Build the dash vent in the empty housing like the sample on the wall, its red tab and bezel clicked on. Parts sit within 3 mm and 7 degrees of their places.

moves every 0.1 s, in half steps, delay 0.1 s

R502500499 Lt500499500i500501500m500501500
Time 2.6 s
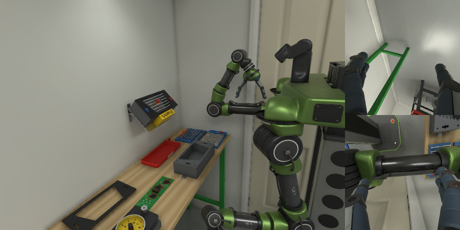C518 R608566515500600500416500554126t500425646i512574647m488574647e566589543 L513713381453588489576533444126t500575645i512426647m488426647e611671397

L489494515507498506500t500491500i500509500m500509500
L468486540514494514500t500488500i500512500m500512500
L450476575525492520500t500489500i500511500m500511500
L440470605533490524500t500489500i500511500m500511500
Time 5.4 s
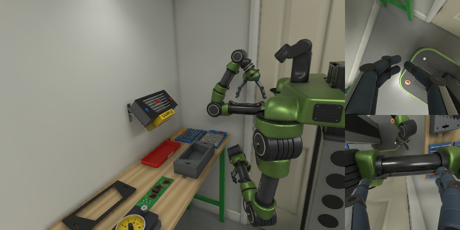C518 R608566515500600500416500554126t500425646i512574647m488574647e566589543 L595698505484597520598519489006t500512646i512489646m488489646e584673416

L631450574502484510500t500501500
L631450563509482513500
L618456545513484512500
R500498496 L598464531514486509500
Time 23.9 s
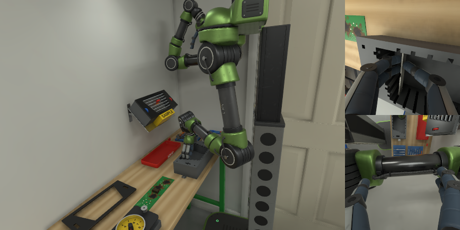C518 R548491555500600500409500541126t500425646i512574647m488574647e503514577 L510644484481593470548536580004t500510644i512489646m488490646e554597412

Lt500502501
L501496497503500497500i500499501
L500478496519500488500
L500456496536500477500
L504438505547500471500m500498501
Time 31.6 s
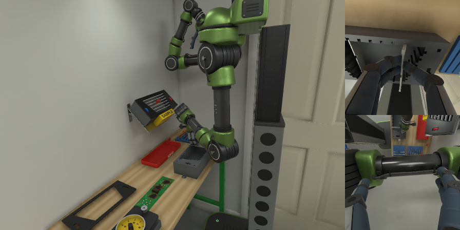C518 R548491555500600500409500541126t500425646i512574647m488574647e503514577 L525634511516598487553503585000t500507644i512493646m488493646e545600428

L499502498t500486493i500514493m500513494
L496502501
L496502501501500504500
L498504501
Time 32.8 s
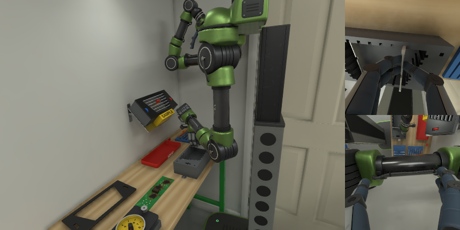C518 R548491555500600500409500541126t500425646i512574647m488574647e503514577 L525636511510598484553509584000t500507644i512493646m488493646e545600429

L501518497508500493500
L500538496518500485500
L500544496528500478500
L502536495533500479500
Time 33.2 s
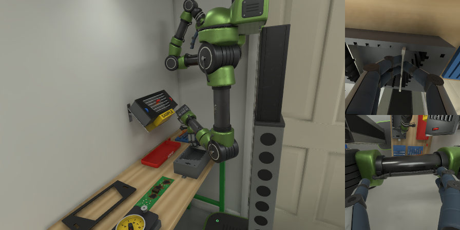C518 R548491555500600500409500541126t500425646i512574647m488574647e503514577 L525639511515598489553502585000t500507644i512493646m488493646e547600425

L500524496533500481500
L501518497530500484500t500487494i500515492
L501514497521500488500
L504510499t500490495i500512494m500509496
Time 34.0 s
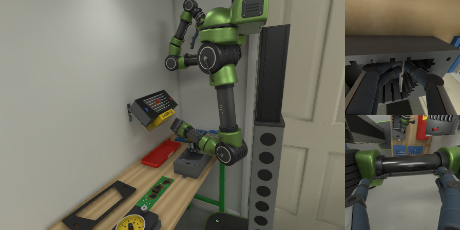C518 R548491555500600500409500541126t500425646i512574647m488574647e503514577 L525644511528596510552477582000t500509645i512491647m488492646e552599421

Lm500497500
hold
L502500499
hold
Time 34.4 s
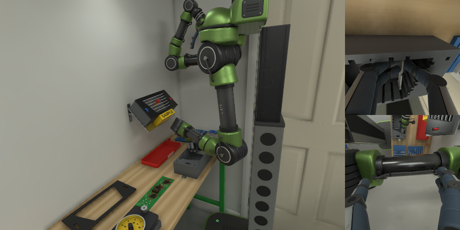C518 R549491555500600500409500541126t500425646i512574647m488574647e503514577 L525644511528596510552477582006t500511644i512489647m488489646e552599421

Li500499500
L502496499495500504500
L503482501477500513500t500501501m500499500
L506466504465500526500
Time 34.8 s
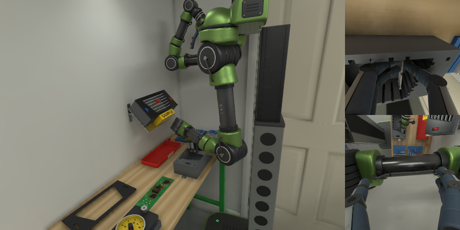C518 R548491555500600500409500541126t500425646i512574647m488574647e503514577 L525644510526596506552481583006t500512644i512488647m488489646e551599421

L509444507474496538500t500501501
L520434512495494543500
L541440534508494533500
L564458559510496520500
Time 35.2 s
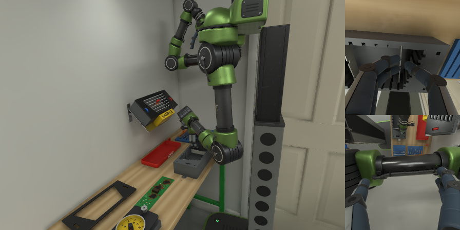C518 R548491555500600500409500541126t500425646i512574647m488574647e503514577 L528634513504600498552500585008t500513645i512488647m488488646e547599421

L582478584505498509500
L589494597
L585508598
L574518592
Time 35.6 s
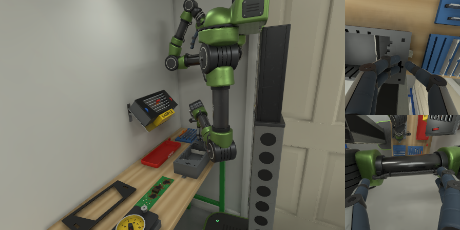C518 R548491555500600500409500541126t500425646i512574647m488574647e502514576 L541632528499600500551501586008t500513645i512488647m488488646e542600431

L563528585
L555536582
L552540579
L548540576
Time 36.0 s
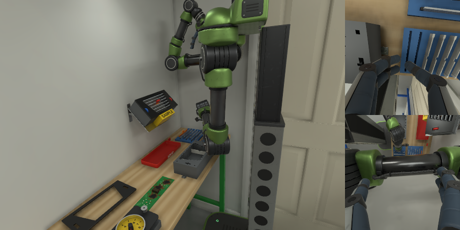C518 R549491555500600500409500541126t500425646i512574647m488574647e502514576 L552638543500600499551501586008t500513645i512488647m488488646e542600443

L541534568
L533528554
L521516533
hold
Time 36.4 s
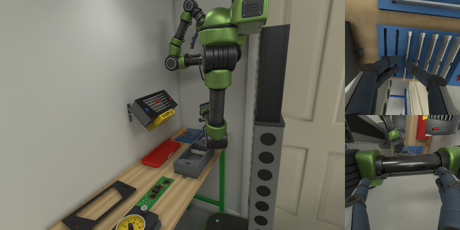C518 R549491555500600500409500541126t500425646i512574647m488574647e503514576 L558643553500600499551501586008t500513645i512488647m488488646e543599452

hold
hold
hold
hold
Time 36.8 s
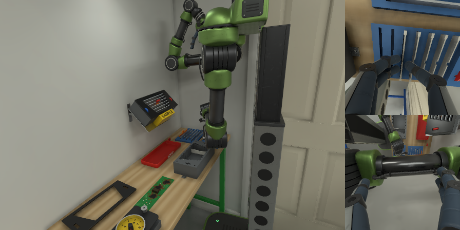C518 R549491555500600500409500541126t500425646i512574647m488574647e503514576 L558643553500600500551500586008t500513645i512488647m488488646e543599453

L501502497
L501510497
L501522497
L501528497
L501530497
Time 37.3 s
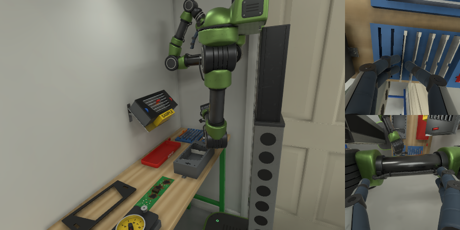C518 R549491555500600500409500541126t500425646i512574647m488574647e503514577 L558646553500600500551500586008t500513645i512488647m488488646e543599452

L499520498
hold
hold
Lt500496500i500505500m500503500
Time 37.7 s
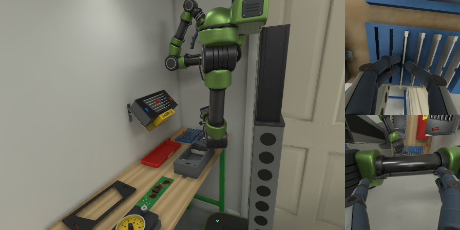C518 R549491555500600500409500541126t500425646i512574647m488574647e503514577 L558649553500600500551500586008t500513645i512488647m488488646e543599452

Lt500495500m500504500
Lt500495500i500505500
Lt500495500i500506500m500504500
Lt500500499i500501500m500504500
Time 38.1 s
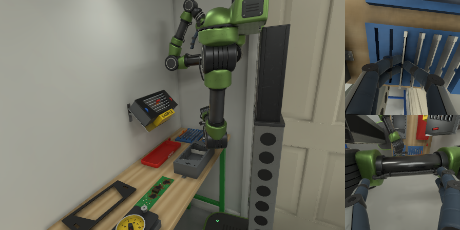C518 R549491555500600500409500541126t500425646i512574647m488574647e503514577 L558649553500600500551500586000t500509646i512492647m488491646e543599452

Lt500496498i500503498m500502499
Lt500490495i500508496m500506497
Lt500483492i500512494m500510495
Lt500483491i500513494m500512494
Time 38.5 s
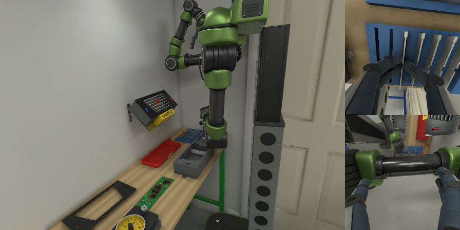C518 R549491555500600500409500541126t500425646i512574647m488574647e503514577 L558649553500600500551500586000t500508645i512493647m488492646e543599452

Lt500484492
Lt500485492
Li500514494
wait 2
L499480492
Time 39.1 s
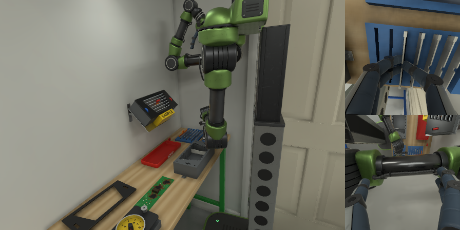C518 R549491555500600500409500541126t500425646i512574647m488574647e503514577 L558649553500600500551500586000t500507645i512493647m488493646e543599452

L494458483
L482428464
L469414441
L452412414
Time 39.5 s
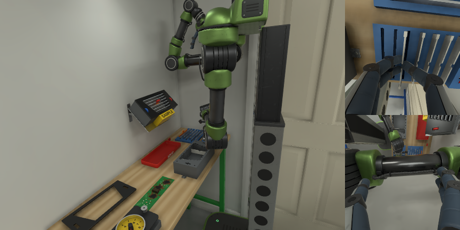C518 R549491555500600500409500541126t500425646i512574647m488574647e503514577 L556641550500600500551500586000t500507645i512493647m488493646e543600448

L439422391501500497500
L427450372500500496500
L423476360500500494500
L423494360500500494500
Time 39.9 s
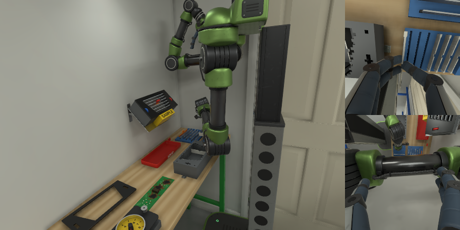C518 R548491555500600500409500541126t500425646i512574647m488574647e503514577 L545629532502600501551498586000t500507645i512493647m488493646e542600432

L427500367500500496500
L440504388500500496500
L453506411
L463510433
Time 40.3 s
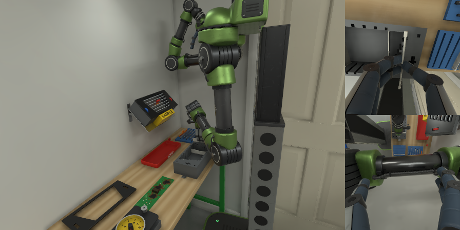C518 R548491555500600500409500541126t500425646i512574647m488574647e503514577 L533629511506600502551495586000t500507645i512493647m488493646e549598415

L471510447
L483508466
L491504482
hold
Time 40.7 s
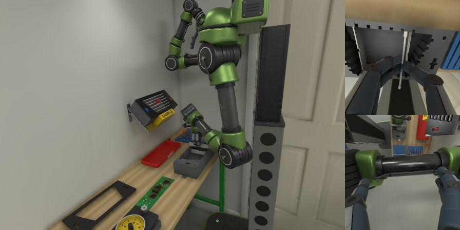C518 R548491555500600500409500541126t500425646i512574647m488574647e503514577 L528631503506600502551495586000t500507645i512493647m488493646e553597411

hold
hold
L503504501496500501500
L501508502493500503500t500486493i500514493m500512494
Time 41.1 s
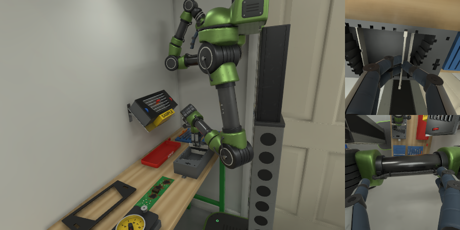C518 R548491555500600500409500541126t500425646i512574647m488574647e503514577 L528631503506600501551496586000t500507645i512493647m488493646e553597412

L501510502493500503500
L500508500
L501506497498498501500
L501504497
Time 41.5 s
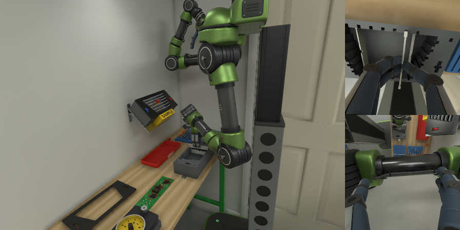C518 R548491555500600500409500541126t500425646i512574647m488574647e503514577 L528633503504600498551500586000t500507645i512493647m488493646e552597413

L499504498
L496504501
L497504503501500502500
L501504502501500504500
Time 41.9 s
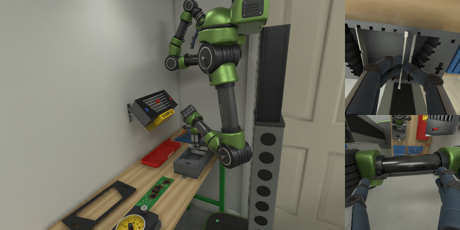C518 R548491555500600500409500541126t500425646i512574647m488574647e503514577 L527634503504600498550500586000t500507645i512493646m488493646e552597413

L502502499502502506500
L502502499500502506500
L502504499495502508500
L504506500491500510500
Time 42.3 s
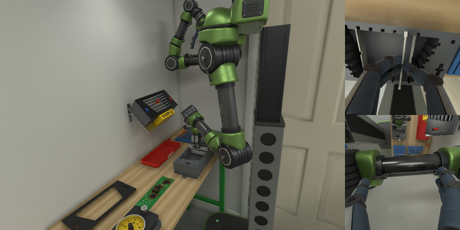C518 R548491555500600500409500541126t500425646i512574647m488574647e503514577 L527634503501600498551502586000t500507645i512493646m488493646e552597412

hold
hold
L502500499499500503500
L502500499
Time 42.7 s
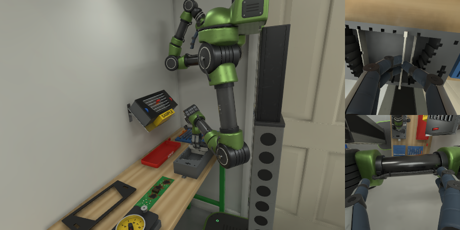C518 R548491555500600500409500541126t500425646i512574647m488574647e503514577 L528635503498600494551506586000t500507645i512493646m488493646e550598412

hold
hold
L503518501495500504500
L503534501490500508500
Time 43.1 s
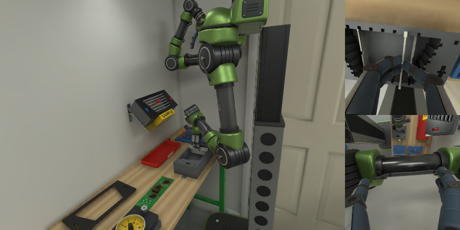C518 R548491555500600500409500541126t500425646i512574647m488574647e503514577 L528635503497600494551507586000t500507645i512493646m488493646e550598413

L504540500
L502534499
L502524499
L502518499
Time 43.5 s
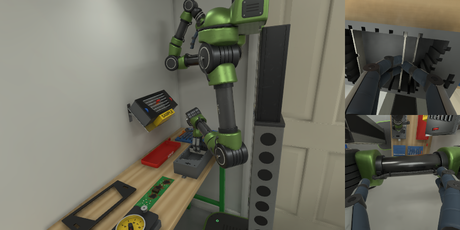C518 R548491555500600500409500541126t500425646i512574647m488574647e503514577 L528642503493599490550512586000t500507645i512493646m488493646e549598413

L502514499
Lt500490495i500511495m500510496
Lt500496499i500504499m500503499
Lt500501500i500499500m500499500
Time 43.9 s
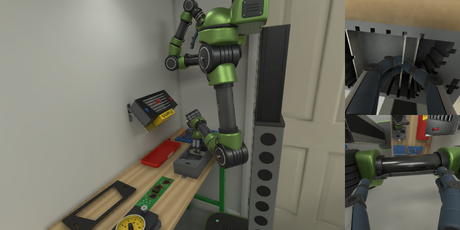C518 R548491555500600500409500541126t500425646i512574647m488574647e503514577 L528643503493599490550512586000t500507645i512493647m488493646e549598412

Lt500502500i500498500m500498500
Lt500503500i500497500m500497500
Lm500497500
Lt500503500i500498500m500498500
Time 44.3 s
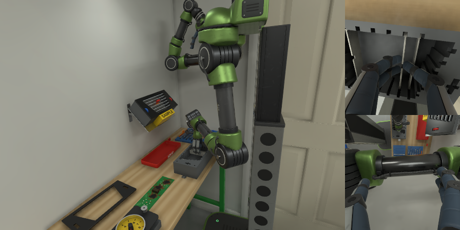C518 R548491555500600500409500541126t500425646i512574647m488574647e503514577 L528643503494599490550512586003t500509645i512490647m488490646e549598412

Lm500500499
L502496499t500503500m500501500
L503476501502500499500t500503500
L506454504507500495500
L514438520514502492500t500501500
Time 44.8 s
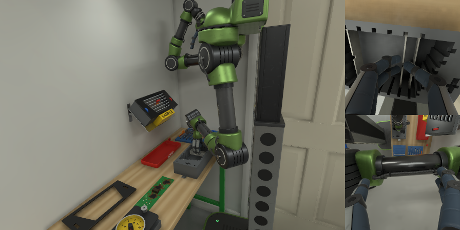C518 R548491555500600500409500541126t500425646i512574647m488574647e503514577 L528641503494599491550511586006t500512645i512489647m488489646e549598412

L529438542519502488500m500499500
L549456578t500500501i500499500
L564476606
L573494624
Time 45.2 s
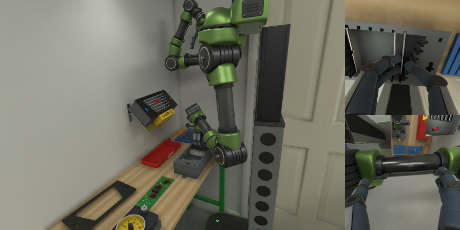C518 R548491555500600500409500541126t500425646i512574647m488574647e503514577 L533632512499600499551501586007t500513645i512489647m488489646e546599419

L573502624
L569512613
L563520602
L559530593
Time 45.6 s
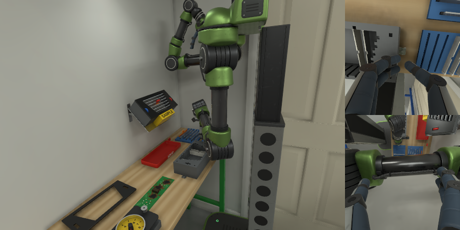C518 R548491555500600500409500541126t500425646i512574647m488574647e502514576 L545633533499600499552501586007t500513646i512488647m488489646e542601437

L555534588
L555536588504500499500
L553536587
L547532578
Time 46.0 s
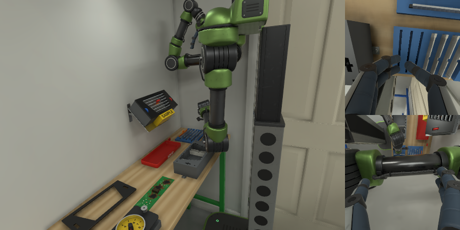C518 R549491555500600500409500541126t500425646i512574647m488574647e502514576 L555639548500600499551501586007t500513646i512488647m488489646e543599450

L540526564
L525516537
L513506517
hold
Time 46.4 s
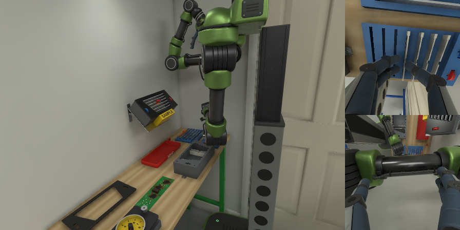C518 R549491555500600500409500541126t500425646i512574647m488574647e503514576 L561643559500600500551500586007t500513646i512488647m488489646e544598458

hold
L501500497500500500500
hold
hold
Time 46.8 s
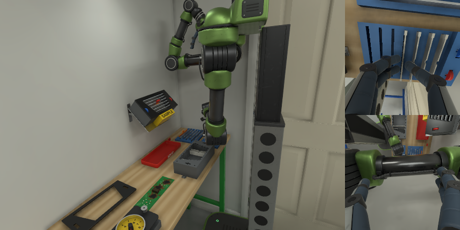C518 R548491555500600500409500541126t500425646i512574647m488574647e503514577 L561644559500600500551500586007t500513646i512488647m488489646e544598458

L501510497
L499520498
L499528498
L499528498
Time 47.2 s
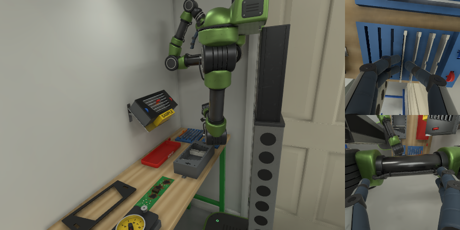C518 R549491555500600500409500541126t500425646i512574647m488574647e503514577 L561646559500600500552500586007t500513646i512488647m488489646e544598458

L501520497
hold
hold
Lt500496500i500505500m500503501
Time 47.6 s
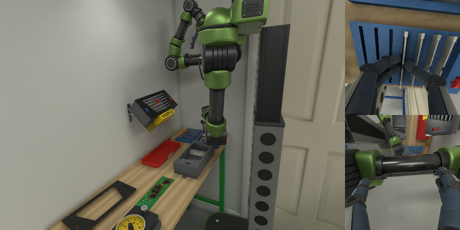C518 R549491555500600500409500541126t500425646i512574647m488574647e503514577 L561649559500600500551500586007t500513646i512488647m488489646e544598458

Lt500495500i500506500m500504501
Lt500495500m500505500
hold
Lt500494497i500506497m500505497
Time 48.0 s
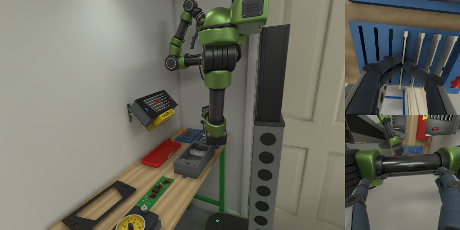C518 R549491555500600500409500541126t500425646i512574647m488574647e503514577 L561649559500600500551500586000t500509646i512492647m488492647e544598458

Lt500488493i500510494m500509495
Lt500483491i500514493m500512494
Lt500485492i500513494
hold
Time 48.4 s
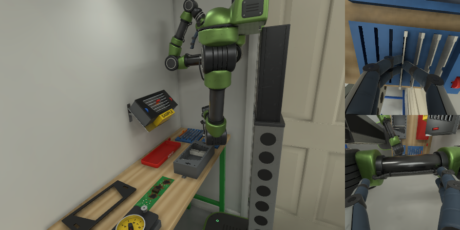C518 R549491555500600500409500541126t500425646i512574647m488574647e503514577 L561649559500600500551500586000t500507645i512493646m488493646e544598458

hold
L497482493
L491462482
L478438459
